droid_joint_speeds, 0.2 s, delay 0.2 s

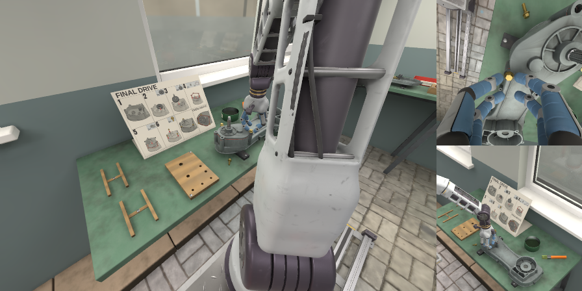R joints 44 14 117 -3 44 -64, 641 -337 128, 4 -9 -99, 92 38 0, 18, tips 18 -17 147, 18 17 146, -18 17 146, -18 -16 146. Torso joints 328. Base. Head -39 40. Camera 303 136 490, 59 -48 -64, -63 -77 0

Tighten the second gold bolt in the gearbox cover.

[0.04, 0.00, -0.01, 0.30, 0.05, -2.20, 0.94, 0.000, 0.015, 0.000, 0.000, -0.015, 0.000, 0.000, -0.019, 0.001, 0.000, 0.015, 0.000, 0.000, 0.000, 0.000, 0.00, 0.00, 0.00]
